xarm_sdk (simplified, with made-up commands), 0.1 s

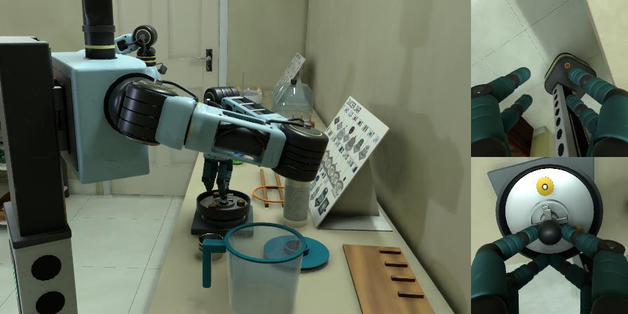R 307 -45 95, -3 3 -100, -68 -74 0, 19, tips 18 -17 130, 19 18 131, -19 5 127, -19 -6 127. L 289 392 215, 0 0 -100, 47 -88 0, 42, tips 18 29 131, 19 -29 131, -19 -29 131, -19 29 131. Base. Camera -199 -992 521, 48 82 -31, 87 -50 2
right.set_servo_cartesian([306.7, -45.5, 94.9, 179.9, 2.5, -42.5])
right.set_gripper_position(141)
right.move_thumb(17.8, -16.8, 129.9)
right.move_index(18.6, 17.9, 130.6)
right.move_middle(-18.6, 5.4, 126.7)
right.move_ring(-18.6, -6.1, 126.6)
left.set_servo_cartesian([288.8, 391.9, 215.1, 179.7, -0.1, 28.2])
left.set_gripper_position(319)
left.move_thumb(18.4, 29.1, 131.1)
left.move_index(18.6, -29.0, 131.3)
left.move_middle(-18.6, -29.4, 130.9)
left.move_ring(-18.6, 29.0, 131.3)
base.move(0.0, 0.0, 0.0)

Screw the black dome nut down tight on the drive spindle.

right.set_servo_cartesian([304.8, -46.8, 94.6, 180.1, 3.2, -36.5])
right.set_gripper_position(27)
right.move_thumb(18.2, -3.6, 125.2)
right.move_index(18.6, -5.1, 120.6)
right.move_middle(-18.6, -4.5, 121.7)
right.move_ring(-18.6, 3.9, 121.6)
left.set_servo_cartesian([289.0, 391.9, 215.1, 179.7, 0.0, 28.2])
left.set_gripper_position(324)
left.move_thumb(18.4, 29.1, 131.2)
left.move_index(18.6, -29.2, 131.5)
left.move_middle(-18.6, -30.0, 131.3)
base.move(0.1, -0.1, 0.0)
